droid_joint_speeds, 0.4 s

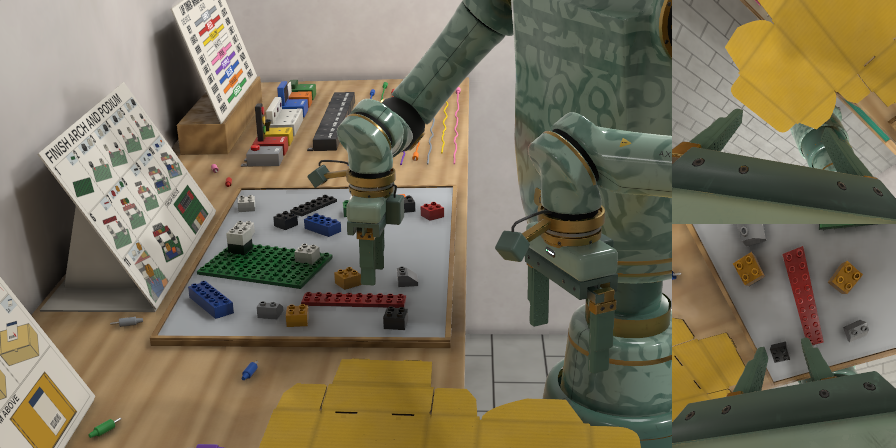R joints 37 24 -54 112 93 -139 151, 374 -106 91, 3 0 -100, -58 -81 -2, 48. L joints 44 75 -54 133 105 -106 88, 318 320 168, 0 0 -100, -1 -100 0, 110. Torso joints 387. Base. Camera 905 1207 736, -32 -87 -37, -93 36 -6

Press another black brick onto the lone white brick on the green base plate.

[-0.09, -0.21, -0.12, -0.15, -0.31, 0.14, -0.09, 0.57, 0.00, 0.00, 0.00, 0.00, 0.00, 0.00, 0.00, 0.00, 0.000, 0.000, 0.000, 0.000]
